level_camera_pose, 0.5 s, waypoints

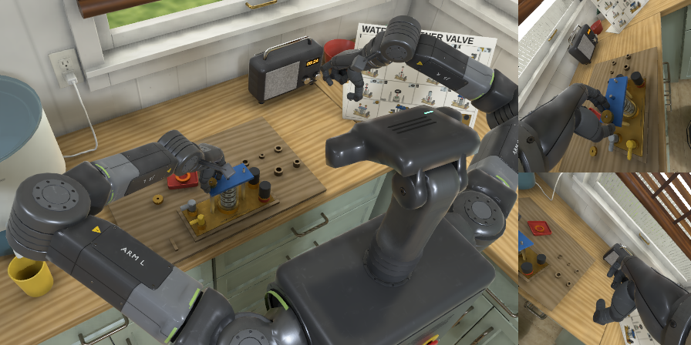R 227 690 865, 0 100 0, -67 0 75, 31, tips 16 15 107, 16 78 108, 6 44 74, -10 40 66, -21 39 60. L -77 843 700, 1 100 0, -38 1 -93, 32, tips 15 -23 125, 23 -70 126, 6 -70 126, -10 -40 59, -21 -40 54. Base. Camera 994, 3 75 66, 100 -5 0
R557673466500600500433500575031t500500500i500500500m500500500r500500500l500500500 L481711425501600500462501407032t500500500i500500500m500500500r500500500l500500500 B500500500

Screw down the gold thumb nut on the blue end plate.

R557672466500600500433500574030t500501500i500499500r500500499l499500499 L481711425501600498487499401033t499500500i500499500m500499500r500500506l500501505
